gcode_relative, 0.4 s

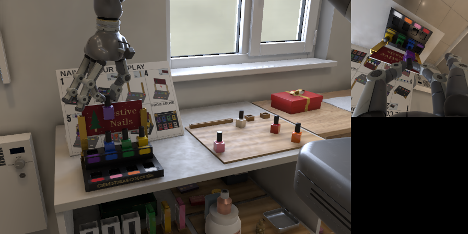R 594 468 1036, 10 10 -99, -52 85 4, 10, tips 0 -18 175, 30 97 176, 0 15 177, -30 103 174. Camera -232 450 1260, 92 -20 -34, -21 -98 -1

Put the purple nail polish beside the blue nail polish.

G91 G1 X-4.2 Y49.2 Z-57.5 A-0.1 B-0.2 C1.5 S0.0
